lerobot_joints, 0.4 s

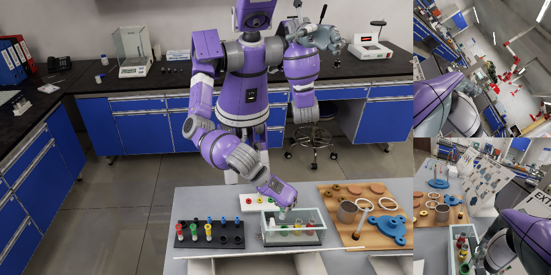R joints 65 19 -32 66 65 -76 -18, 582 -81 1016, -16 21 -96, 73 68 3, 6, tips 15 31 124, 15 61 126, 7 45 63, -10 43 56. L joints 68 -11 -21 133 -11 -97 100, 456 4 1468, 68 -73 7, -73 -68 -4, 96, tips 15 12 123, 21 -106 124, 4 -106 125, -13 -107 122. Torso joints 523. Base. Camera 1079 -380 1670, -81 13 -58, 20 98 -7
{"right_j1.pos": 64.6, "right_j2.pos": 19.3, "right_j3.pos": -32.0, "right_j4.pos": 65.6, "right_j5.pos": 65.2, "right_j6.pos": -75.5, "right_j7.pos": -17.9, "right_grip.pos": 7, "right_thumb_x.pos": 14.7, "right_thumb_y.pos": 31.4, "right_thumb_z.pos": 124.3, "right_index_x.pos": 15.4, "right_index_y.pos": 61.0, "right_index_z.pos": 125.6, "right_middle_x.pos": 6.6, "right_middle_y.pos": 44.6, "right_middle_z.pos": 62.9, "right_ring_x.pos": -10.0, "right_ring_y.pos": 42.6, "right_ring_z.pos": 55.9, "left_j1.pos": 68.0, "left_j2.pos": -11.1, "left_j3.pos": -21.1, "left_j4.pos": 133.2, "left_j5.pos": -11.4, "left_j6.pos": -97.1, "left_j7.pos": 100.4, "left_grip.pos": 100, "left_thumb_x.pos": 15.1, "left_thumb_y.pos": 12.0, "left_thumb_z.pos": 123.1, "left_index_x.pos": 21.1, "left_index_y.pos": -105.7, "left_index_z.pos": 124.2, "left_middle_x.pos": 4.0, "left_middle_y.pos": -106.2, "left_middle_z.pos": 125.3, "left_ring_x.pos": -12.5, "left_ring_y.pos": -106.9, "left_ring_z.pos": 121.5, "t1.pos": 522.8, "forward.pos": 0.0, "left.pos": 0.0, "turn_left.pos": 0.0}

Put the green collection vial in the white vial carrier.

{"right_j1.pos": 62.6, "right_j2.pos": 15.6, "right_j3.pos": -32.9, "right_j4.pos": 58.0, "right_j5.pos": 65.3, "right_j6.pos": -70.3, "right_j7.pos": -25.8, "right_grip.pos": 0, "right_thumb_x.pos": 15.9, "right_thumb_y.pos": 44.7, "right_thumb_z.pos": 120.6, "right_index_x.pos": 17.4, "right_index_y.pos": 48.3, "right_index_z.pos": 121.5, "right_middle_x.pos": 6.5, "right_middle_y.pos": 44.1, "right_middle_z.pos": 63.4, "right_ring_x.pos": -10.0, "right_ring_y.pos": 42.7, "right_ring_z.pos": 55.8, "left_j1.pos": 68.0, "left_j2.pos": -11.0, "left_j3.pos": -21.0, "left_j4.pos": 133.2, "left_j5.pos": -11.3, "left_j6.pos": -97.1, "left_j7.pos": 100.4, "left_grip.pos": 100, "left_thumb_x.pos": 15.0, "left_thumb_y.pos": 12.0, "left_thumb_z.pos": 123.1, "left_index_x.pos": 21.1, "left_index_y.pos": -105.6, "left_index_z.pos": 124.2, "left_middle_x.pos": 4.0, "left_middle_y.pos": -106.2, "left_middle_z.pos": 125.3, "left_ring_x.pos": -12.6, "left_ring_y.pos": -106.9, "left_ring_z.pos": 121.5, "t1.pos": 522.7, "forward.pos": -0.2, "left.pos": -0.1, "turn_left.pos": 0.0}
